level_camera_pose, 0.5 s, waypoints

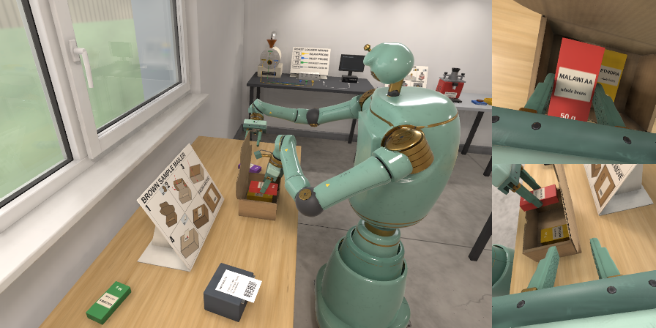R 46 587 1290, -15 58 -80, -98 0 19, 46. L 94 665 1035, -34 94 6, 18 0 98, 53. Base. Camera 785, 1 48 88, 100 -3 0
R512647573485558420402500519046 L524666509466594506518500598053 B500500500

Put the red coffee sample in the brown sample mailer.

R512647573485559421402500519046 L521669512466594506518500598043
